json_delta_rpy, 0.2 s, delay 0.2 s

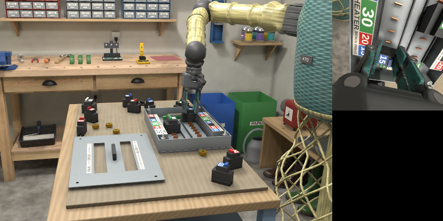R 512 -286 87, 6 0 -100, 98 -16 6, 33. Base. Camera 1054 1019 528, -30 -90 -31, -95 31 2

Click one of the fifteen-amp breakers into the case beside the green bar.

{"arm": {"position": {"x": 1.9, "y": 1.3, "z": -0.4}, "rotation": {"roll": 0.0, "pitch": -0.1, "yaw": 0.8}, "grip": 0.21}}
